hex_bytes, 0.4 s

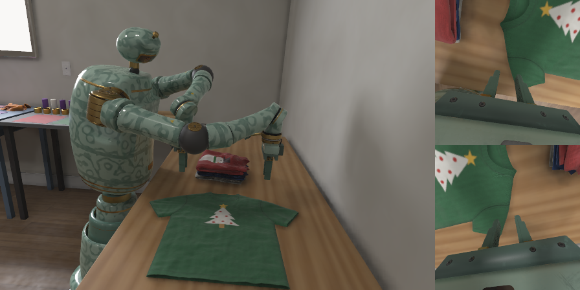R 195 386 907, -1 100 1, 8 -1 100, 31. L -106 381 931, 0 100 0, -6 0 -100, 33. Base. Camera 501, 1 30 95, 100 -5 0

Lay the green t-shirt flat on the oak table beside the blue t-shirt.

800800800800800800B6B800800800800800800B2D7F53A9807
